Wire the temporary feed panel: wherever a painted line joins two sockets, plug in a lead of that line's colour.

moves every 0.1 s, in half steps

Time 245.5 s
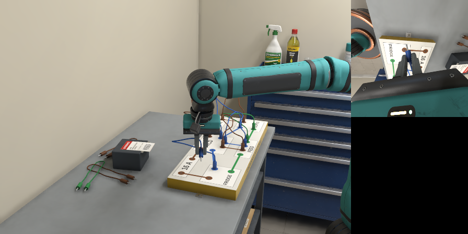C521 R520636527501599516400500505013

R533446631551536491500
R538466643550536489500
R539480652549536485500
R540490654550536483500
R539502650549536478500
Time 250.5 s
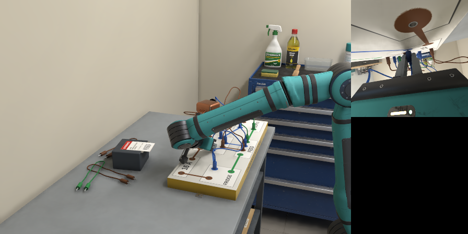C521 R536660592554550568422500562013

R500528500
hold
hold
hold
R500516500
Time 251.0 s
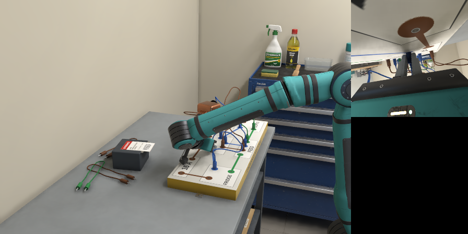C521 R536661592552552568421499561013

hold
hold
hold
hold
R502500501
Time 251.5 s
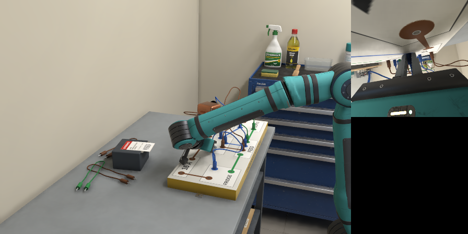C521 R536662592552553567421500561013

R502492501503502497514
R502490501
R504490501
hold
hold
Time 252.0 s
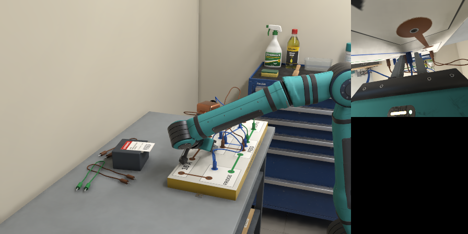C521 R536661592553552568421500562027

hold
R497492495
R493484489
R484470478499500502500
R478452472497500503500
R469426471491498508500
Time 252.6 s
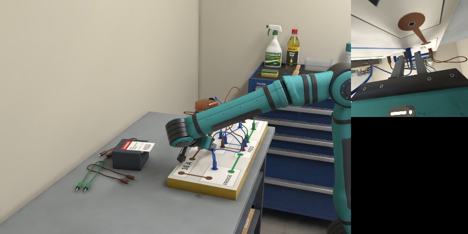C521 R533657589552552567421500562027

R466400476483498513500
R465374486477496520500
R463358496471496524500
R457358503466496527500
R445370507464496526500
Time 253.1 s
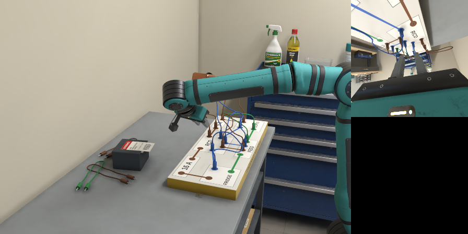C521 R525632586543570557420500560027

R422404512464494526500
R400442516466494527500
R377486521466494527500
R362516522464496526500
R353538524464496526500
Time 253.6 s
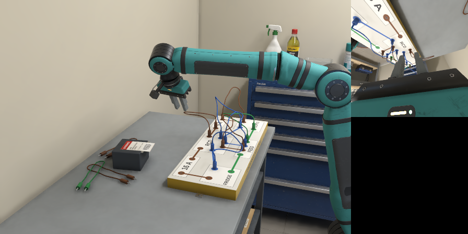C521 R503620589525589537418500557027

R351546525463496528500
R351552525463496528500
R352552523462496527500
R352552523462494526500
R352552523462494526500
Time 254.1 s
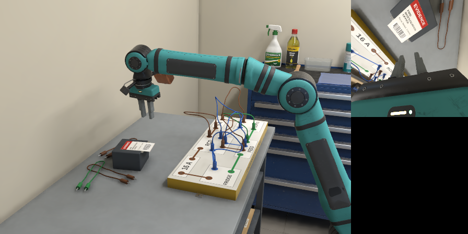C521 R470631594507599510416500554027

R352552523462496526500
R356552522462496526500
R369552520467496523500
R389552518472496520500
R420552512479498514500
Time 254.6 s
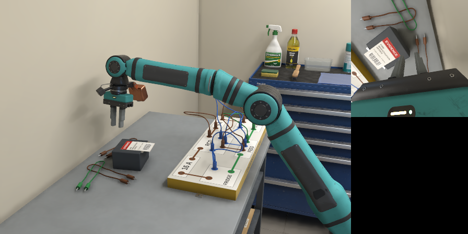C521 R440642599490598484414500551027

R449548507487500508500
R475538500
R492526499497500503500
hold
hold
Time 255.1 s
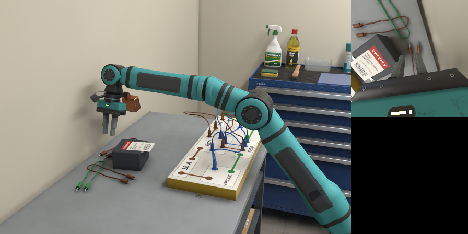C521 R434651600487597478414500550027

R503500499
hold
hold
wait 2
R501496496
hold
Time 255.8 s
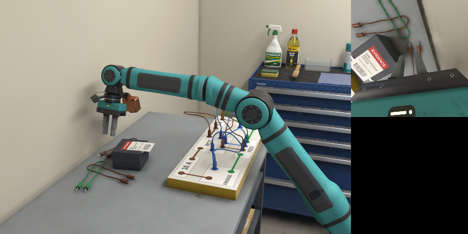C521 R434651600487597478414500550027

hold
R503496497
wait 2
R511496512503502499500
R521498526503504499494
R537500548505506497500
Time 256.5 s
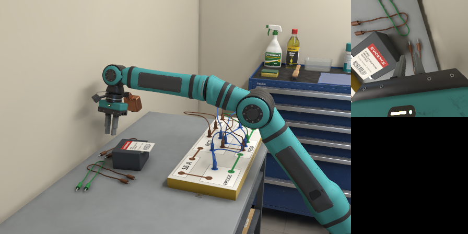C521 R435651603487597479414500552021

R547500562505508497496
R550504567506510496500
R547510562506510496500
R534524543
R520538523
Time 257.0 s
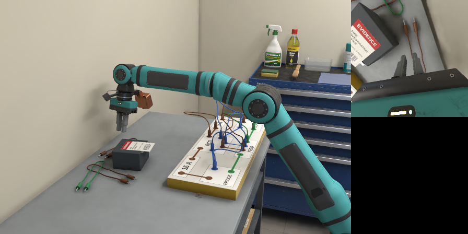C521 R444653615488598482417500557017

R508548509
R504554501
R504554499
R503554499
R503552499
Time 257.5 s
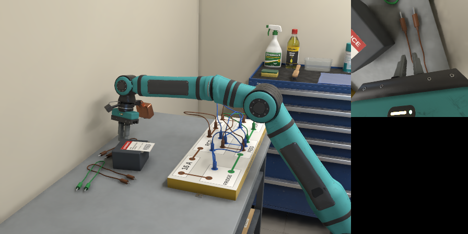C521 R445666616488598483418500557017

R503548499
R503536499
R503522499
R503510499
hold
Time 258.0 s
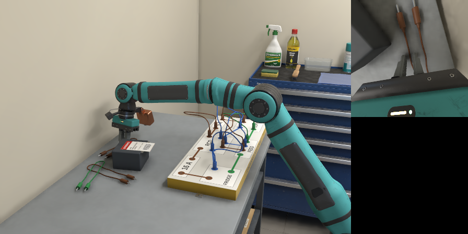C521 R445673616488598483418500557017

hold
R501496498
R501496498502500501483
hold
hold
